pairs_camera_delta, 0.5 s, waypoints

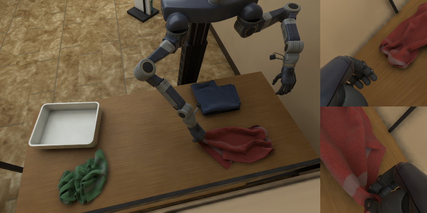R 229 185 1056, 1 50 87, 73 59 -35, 0, tips 18 44 123, 22 59 127, 4 52 125, -13 47 122, -28 49 110. L 698 -112 1023, 2 50 86, -2 -86 50, 57, tips 15 -11 125, 21 -83 126, 4 -83 125, -13 -84 122, -28 -85 109. Base. Camera 1079, -1 -50 -86

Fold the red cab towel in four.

R: position x=+1 y=+0 z=+0 thumb thumb_x=-1 thumb_y=+15 thumb_z=-6 index index_x=-2 index_y=-18 index_z=-6 middle middle_x=+1 middle_y=-6 middle_z=-4 ring ring_x=+0 ring_y=+0 ring_z=+0 little little_x=+0 little_y=+0 little_z=+0 | L: position x=+1 y=+0 z=+0 grip=+1 thumb thumb_x=+0 thumb_y=+0 thumb_z=+0 index index_x=+0 index_y=-1 index_z=-1 ring ring_x=+0 ring_y=+0 ring_z=+0 | base forward=-5 left=-43 turn_left=+0.0
